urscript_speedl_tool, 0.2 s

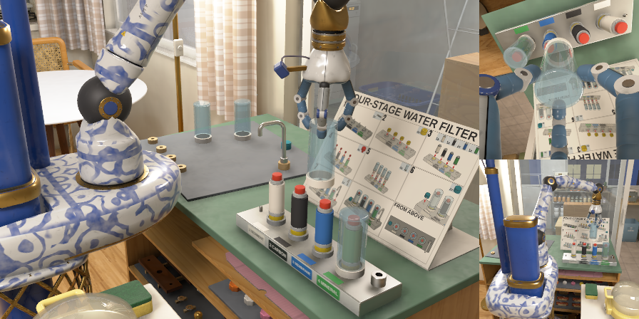R 155 355 1019, -1 100 2, 21 -1 98, 48, tips 0 -32 146, 27 15 147, -28 16 146. Base. Camera 659, 0 38 92, 100 1 0

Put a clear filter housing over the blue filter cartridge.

speedl(in_tool([-0.031, -0.069, 0.111, 0.00, 0.00, -0.25]), a=5)
rq_move(196)
set_thumb([0.000, 0.000, 0.000])
set_index([0.000, 0.000, 0.000])
set_middle([0.000, 0.000, 0.000])
set_base([0.000, 0.000, 0.00])
